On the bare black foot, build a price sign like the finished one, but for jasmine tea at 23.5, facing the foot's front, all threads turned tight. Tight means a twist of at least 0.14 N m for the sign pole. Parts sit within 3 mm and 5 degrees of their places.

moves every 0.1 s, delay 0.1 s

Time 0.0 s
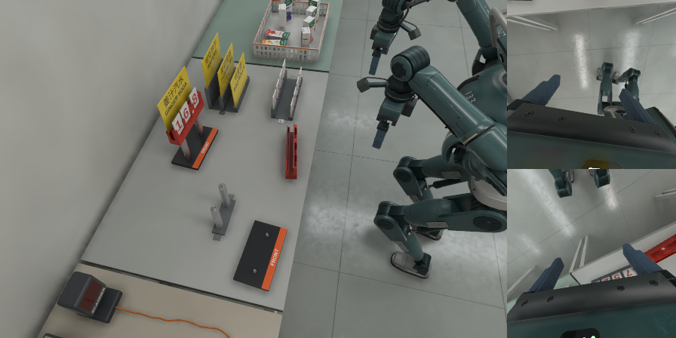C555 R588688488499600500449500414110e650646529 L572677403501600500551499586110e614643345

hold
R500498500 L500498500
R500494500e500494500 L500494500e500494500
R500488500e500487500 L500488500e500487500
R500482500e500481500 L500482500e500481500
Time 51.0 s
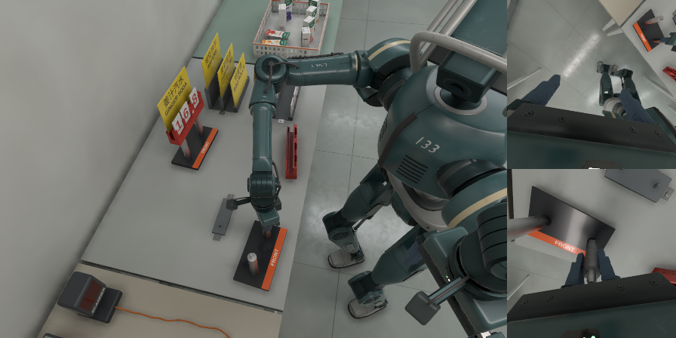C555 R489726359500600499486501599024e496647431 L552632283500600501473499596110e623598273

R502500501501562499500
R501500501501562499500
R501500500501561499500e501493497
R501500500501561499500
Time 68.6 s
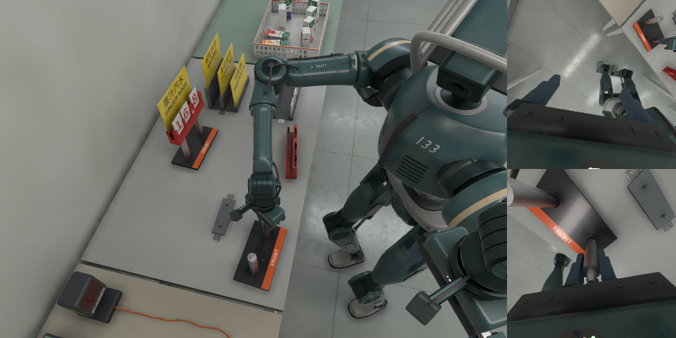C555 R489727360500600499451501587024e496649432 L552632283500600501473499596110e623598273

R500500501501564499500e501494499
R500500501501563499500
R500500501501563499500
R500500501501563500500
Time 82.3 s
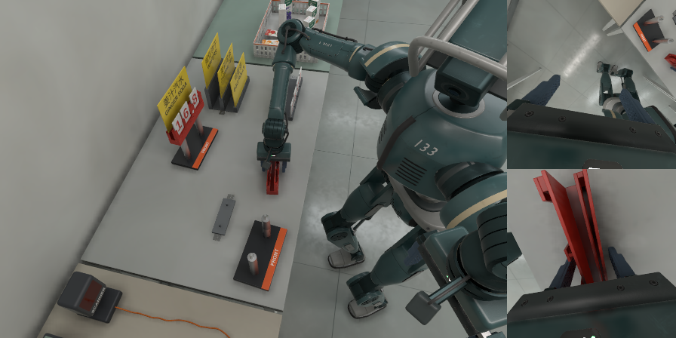C555 R496748424497600500400497508056e515658488 L552632283500600501473499596110e623600274

R500500500500500500460
R500500500500500500460
R500500500500500500460
hold
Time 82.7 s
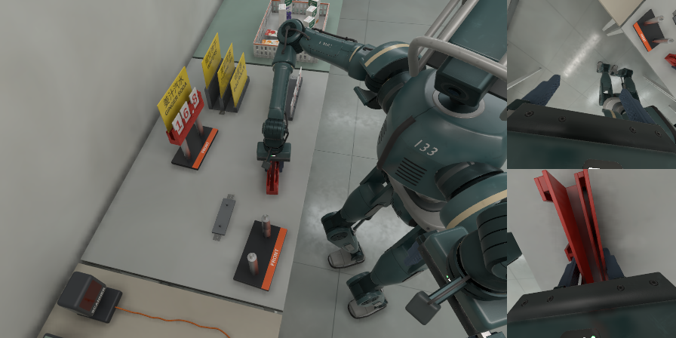C555 R496748424497600500400497508040e515658488 L552632283500600501473499596110e623600274

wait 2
R500484499
R499469495500501500500e502486504
R498458485500503500500e497481497
R498457474500505499500e488481486
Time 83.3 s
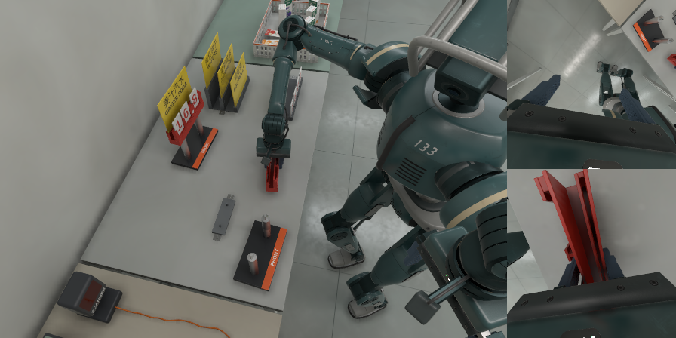C555 R496738421497600500401497510040e516653488 L552632284500600501473499596110e623600274

R497459466500506499500
R497461461500506499500
R497463460500507499500
R496462460500507499500
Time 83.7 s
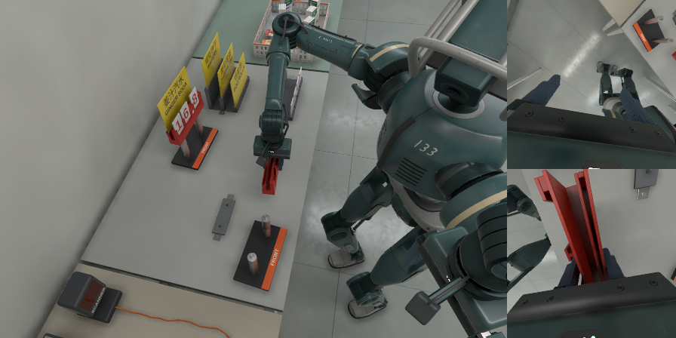C555 R495721406499600500402499519040e508646477 L552632283500600501473499596110e623600274

R496463461499507500500
R497464460499507500500
R497468458500507499500
R496473454500506499500e486483457
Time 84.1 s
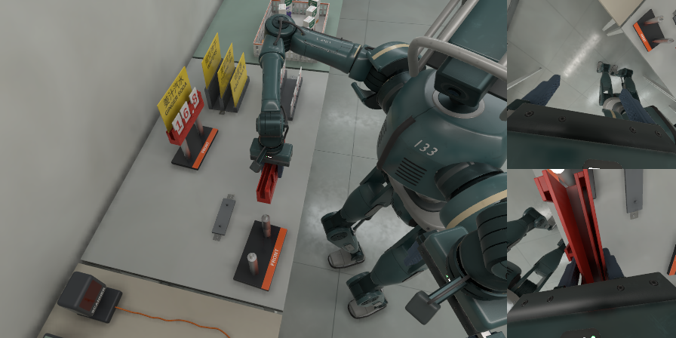C555 R495707389500600500404500529040e502640463 L552632284500600501473499596110e623600274

R496482450
R496491448
R496497447499501500500
R495500446
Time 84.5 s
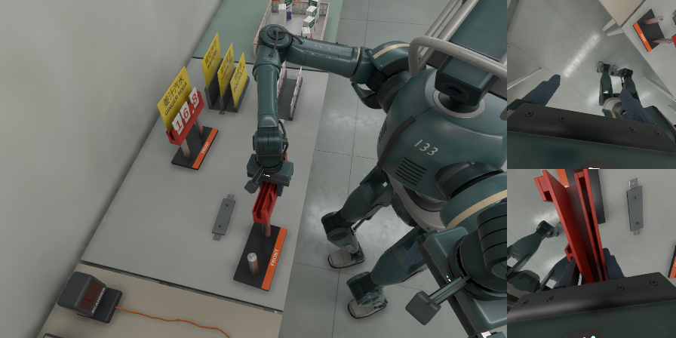C555 R494702368500600500405500532040e498637443 L552632283500600501473499596110e623600274

R495502446
R496502448
R497501458
R497501469
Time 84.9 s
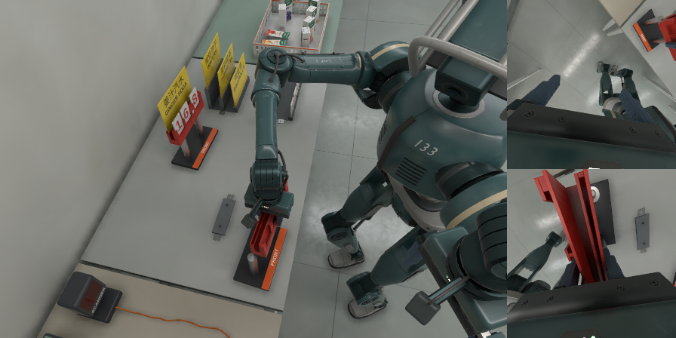C555 R493702347501600500405501532040e499639422 L552632283500600501473499596110e623600274

R497500483
R498500492
hold
hold
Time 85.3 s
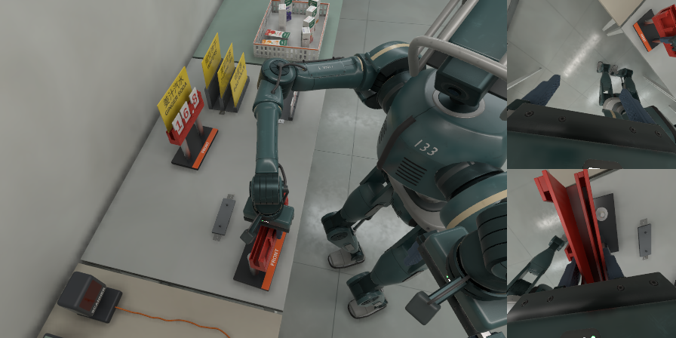C555 R493703342500600499405500532040e500640417 L552632283500600501473499596110e623600274

hold
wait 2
R491505505501499500500
R481511509
R480514509
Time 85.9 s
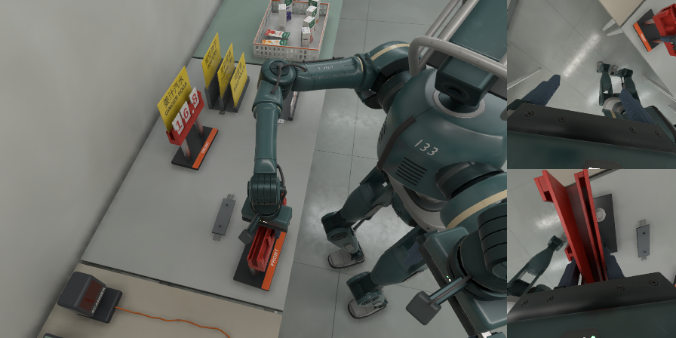C555 R489705344500600500405500532040e499641418 L552632283500600501473499596110e623600274

R485514506
R493514503
R498513501
R500508500
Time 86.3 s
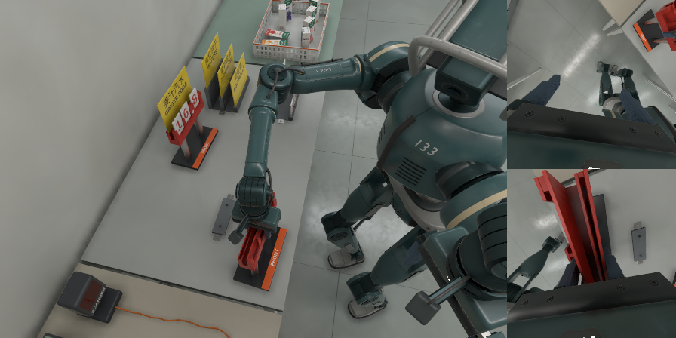C555 R485711345500600500405500532040e499645419 L552632283500600501473499596110e623600274

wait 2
R501500500
hold
R501504500
R501508500
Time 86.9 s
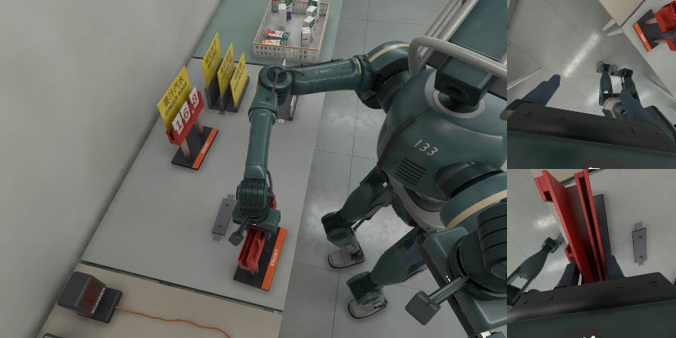C555 R485712345500600500405500532040e498645419 L552632283500600501473499596110e623600274

R501507500
R501503500500499499521
hold
hold
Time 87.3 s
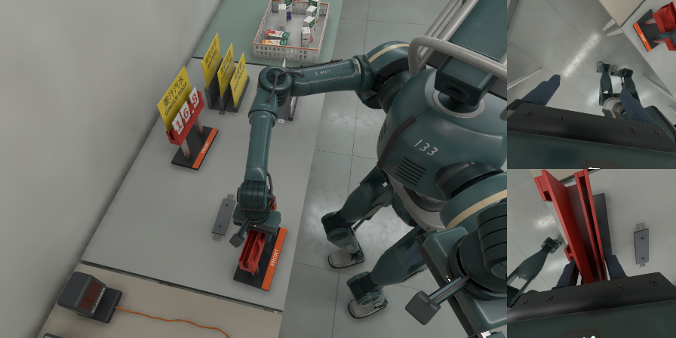C555 R485714345501600500405501531053e498647418 L552632283500600501473499596110e623600274

hold
hold
hold
R505497514
R511493529e497487531
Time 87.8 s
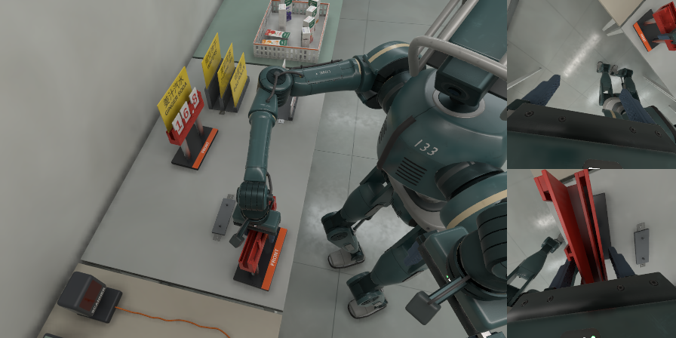C555 R485714346501600500405501531061e498646420 L552632283500600501473499596110e623600274

R515489543
R518488547
R519489550
R519490551500500500461
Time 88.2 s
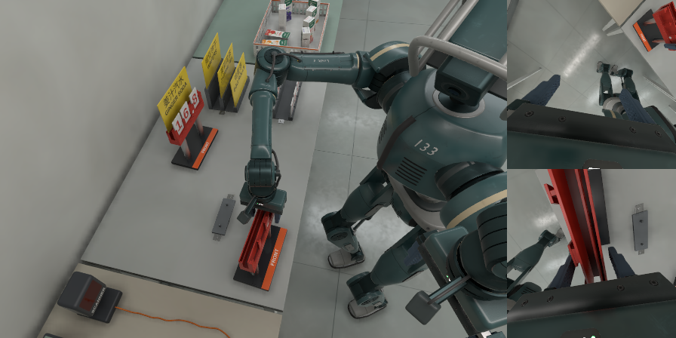C555 R491710363500600500405500531061e497640440 L552632283500600501473499596110e623600274

R517494552
R515498552
R514502553
R513503553501499499500
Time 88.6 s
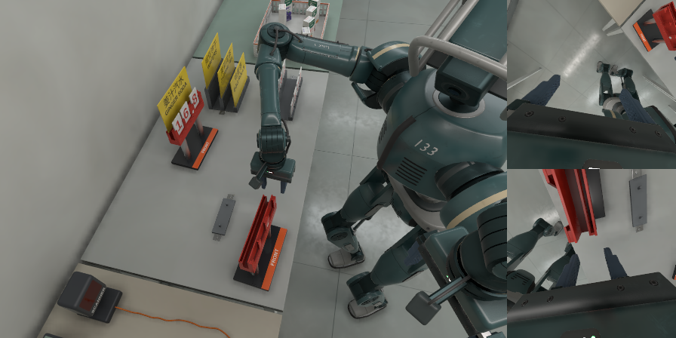C555 R497708385500600499405500531037e502639462 L552632283500600501473499596110e623600274

R512504553e525502550
R512504553
R513504553500499500500
R513504553
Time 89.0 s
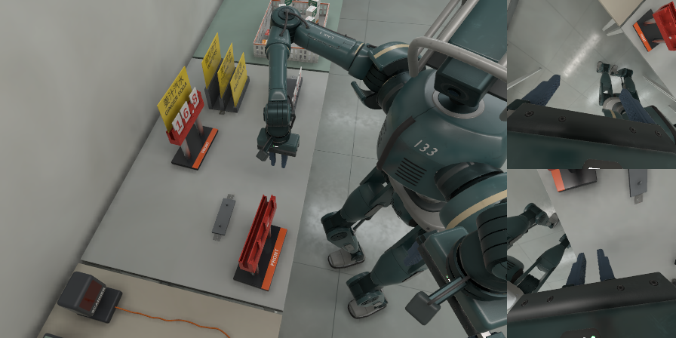C555 R501709407500600499405500530022e513642484 L552632283500600501473499596110e623600274

R513504552501499500500
R513504552
R512504552501499500500
R513505553500499499500
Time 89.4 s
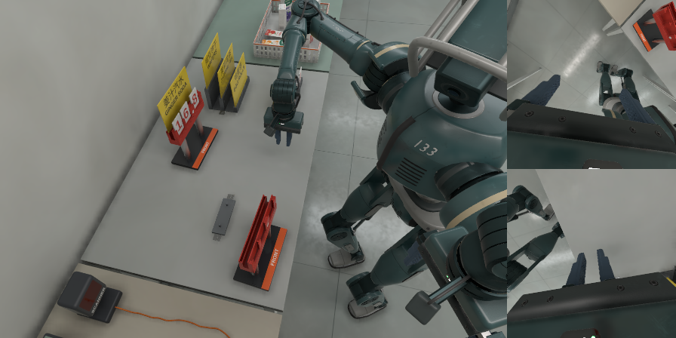C555 R506711429500600500404500528022e533649502 L552632283500600501473499596110e623600274

R513505553
R513504553501499500500
R512504553501499500500
R512504552e560523508
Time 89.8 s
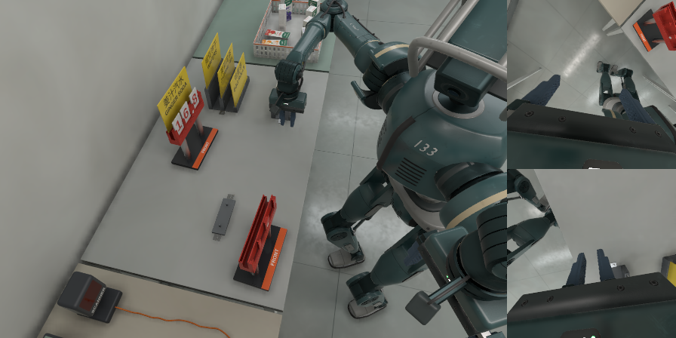C555 R510713451500600500404500527022e558658512 L552632283500600501473499596110e623600274

R513504553500499500500
R513504553
R513505553
R511504552501499500500e538511493
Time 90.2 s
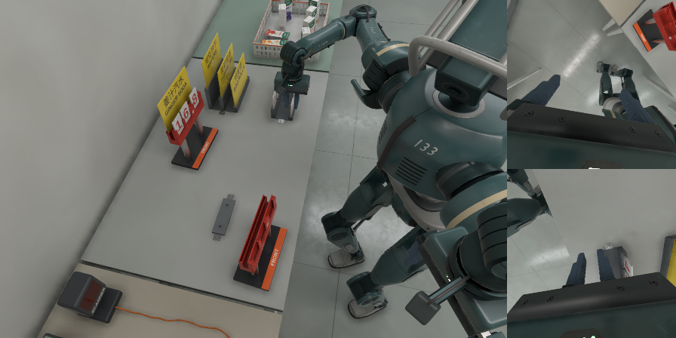C555 R515714474500600499403500526022e581666513 L552632283500600501473499596110e623600274

R512504553e533510492
R512505553e528507492
R513507553500499500500e524504492
R512510552e519501494
